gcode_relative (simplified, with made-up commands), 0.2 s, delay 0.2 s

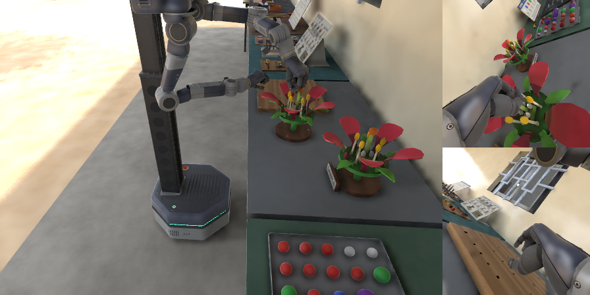R 422 77 937, 59 49 -64, 47 44 77, 15, tips 15 26 125, 15 68 125, 7 43 74, -10 40 66, -22 39 59. L 527 -239 1034, 6 -5 -100, -66 75 -8, 0, tips 35 -65 102, 21 -42 63, 6 -40 64, -10 -37 59, -22 -38 54. Base. Camera 318 -1313 1519, -7 81 -58, 100 8 -2

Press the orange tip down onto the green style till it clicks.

T1 G91 G1 X0.0 Y0.0 Z0.0 A0.0 B0.0 C0.0 S15.3
T2 G91 G1 X-0.2 Y0.9 Z0.0
